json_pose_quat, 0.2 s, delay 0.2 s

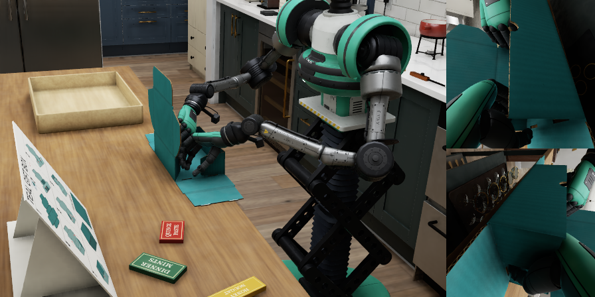R 522 -114 872, 77 0 -63, -1 100 -1, 0, tips 15 40 124, 21 52 126, 4 52 125, -12 50 121, -27 50 109. L 508 85 880, 61 12 -79, -38 91 -16, 24, tips 15 -27 124, 21 -66 125, 4 -66 125, -12 -66 121, -28 -69 109. Base. Camera 930 1478 1552, -32 -87 -39, -94 34 2
{"right": {"position": [0.522, -0.114, 0.872], "rotation": [0.428, -0.007, 0.904, -0.003], "gripper": 0.000, "thumb": [0.015, 0.040, 0.124], "index": [0.021, 0.052, 0.126], "middle": [0.004, 0.052, 0.125], "ring": [-0.012, 0.050, 0.121], "little": [-0.027, 0.050, 0.109]}, "left": {"position": [0.508, 0.085, 0.880], "rotation": [0.327, -0.210, 0.921, -0.011], "gripper": 0.024, "thumb": [0.015, -0.027, 0.124], "index": [0.021, -0.066, 0.125], "middle": [0.004, -0.066, 0.125], "ring": [-0.012, -0.066, 0.121], "little": [-0.028, -0.069, 0.109]}, "base": [0.000, 0.000, 0.000]}

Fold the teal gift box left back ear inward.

{"right": {"position": [0.523, -0.114, 0.868], "rotation": [0.432, -0.008, 0.902, -0.002], "thumb": [0.017, 0.071, 0.108], "index": [0.019, 0.027, 0.113], "middle": [0.004, 0.051, 0.125], "ring": [-0.012, 0.047, 0.119], "little": [-0.027, 0.049, 0.109]}, "left": {"position": [0.523, 0.071, 0.880], "rotation": [0.331, -0.206, 0.921, -0.002], "ring": [-0.012, -0.067, 0.121]}}
